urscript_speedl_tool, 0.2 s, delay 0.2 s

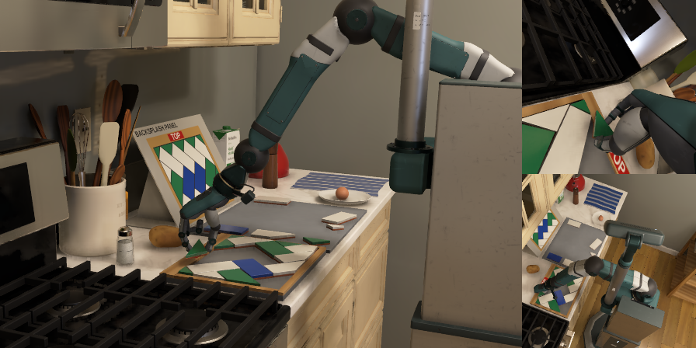R -124 477 1515, 0 99 14, -100 1 -5, 15, tips 15 25 125, 16 67 125, 7 44 66. Base. Camera 540, 1 20 98, 100 -3 0

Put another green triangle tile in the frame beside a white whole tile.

speedl(in_tool([0.000, 0.000, 0.000, 0.00, 0.00, 0.00]), a=5)
rq_move(253)
set_thumb([0.000, 0.000, 0.000])
set_index([0.000, 0.000, 0.000])
set_middle([0.000, 0.000, 0.000])
set_base([0.003, 0.000, 0.00])
